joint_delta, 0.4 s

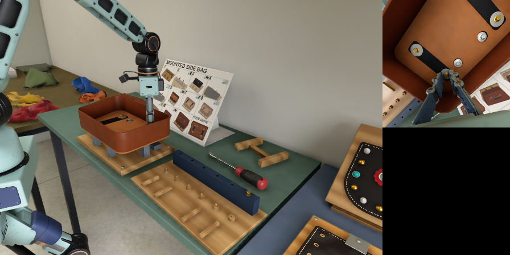R joints 17 23 35 108 -17 54 -142, 471 93 105, 0 0 -100, 20 98 0, 20. Torso joints 320. Base. Camera 276 -727 477, 36 84 -41, 92 -39 2

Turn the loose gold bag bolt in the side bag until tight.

R500499500500500500499488 B500500500
